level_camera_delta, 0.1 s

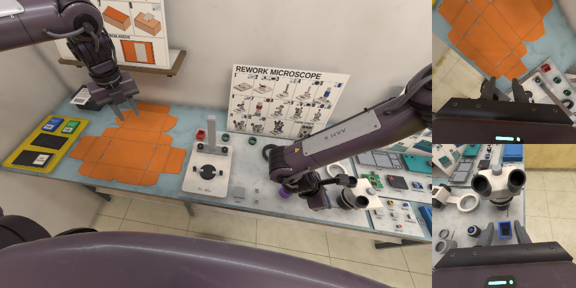R 366 590 194, 71 71 0, 0 0 -100, 44. L -276 407 399, 0 100 0, 85 0 52, 36. Base. Camera 671, 0 82 57, 100 0 0

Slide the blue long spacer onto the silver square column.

R500516500500500500500 L500500500 B500500500
